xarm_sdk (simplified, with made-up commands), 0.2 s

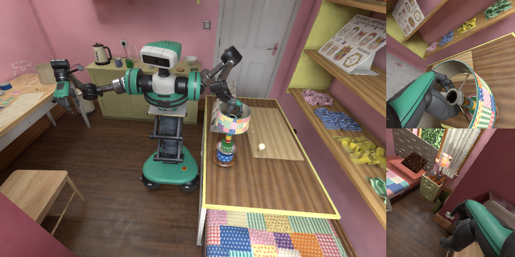R 416 -411 1149, 0 17 -99, 100 10 2, 39, tips 15 10 125, 15 83 126, 6 44 74, -10 40 66, -21 39 59. L 381 425 1125, -1 1 -100, 47 -88 -2, 40, tips 15 -19 125, 24 -75 126, 6 -75 126, -10 -40 66, -21 -39 60. Base. Camera 1189 236 1705, -77 -2 -64, -6 100 3
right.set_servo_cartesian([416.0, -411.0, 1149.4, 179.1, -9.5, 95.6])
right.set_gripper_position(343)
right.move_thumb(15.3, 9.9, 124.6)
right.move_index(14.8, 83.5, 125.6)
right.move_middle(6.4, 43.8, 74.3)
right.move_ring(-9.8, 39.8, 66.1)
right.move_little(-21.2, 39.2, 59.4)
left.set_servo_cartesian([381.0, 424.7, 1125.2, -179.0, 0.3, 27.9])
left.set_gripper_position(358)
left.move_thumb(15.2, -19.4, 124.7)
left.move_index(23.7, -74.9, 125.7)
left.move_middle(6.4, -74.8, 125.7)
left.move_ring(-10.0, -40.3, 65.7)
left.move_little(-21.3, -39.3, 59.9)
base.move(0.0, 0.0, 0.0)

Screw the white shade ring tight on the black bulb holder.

right.set_servo_cartesian([416.4, -411.1, 1149.2, 179.1, -9.5, 95.6])
right.set_gripper_position(344)
right.move_thumb(15.3, 9.7, 124.6)
right.move_index(14.8, 84.0, 125.6)
right.move_ring(-9.8, 39.8, 66.2)
right.move_little(-20.7, 39.1, 59.0)
left.set_servo_cartesian([381.1, 424.4, 1125.0, -179.4, 0.7, 9.9])
left.set_gripper_position(215)
left.move_thumb(15.2, -30.4, 122.7)
left.move_index(22.7, -68.9, 124.7)
left.move_middle(6.4, -68.8, 123.7)
left.move_ring(-10.0, -40.3, 62.7)
left.move_little(-21.3, -39.3, 56.9)
base.move(0.2, -0.1, 0.0)
